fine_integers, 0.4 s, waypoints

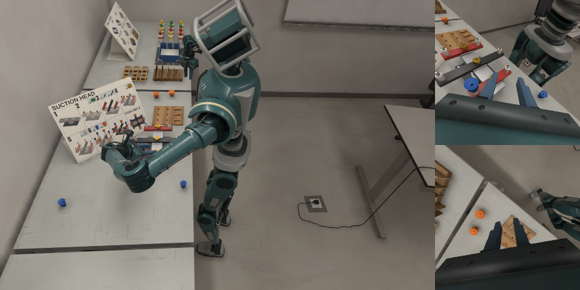R 322 -410 1044, 1 0 -100, -93 37 -1, 25. L 329 169 1009, -50 -72 -49, -82 57 0, 40. Base. Camera -84 974 1970, 9 -69 -72, -97 -21 7
32165,-40968,104392,-17625,25905,-54,2532,32936,16895,100941,9888,-18948,5834,4042,0,0,0

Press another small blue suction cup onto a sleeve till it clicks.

32146,-40975,104400,-17629,25906,-56,2532,19861,24102,95029,10244,-23250,3349,4042,-2,6,2
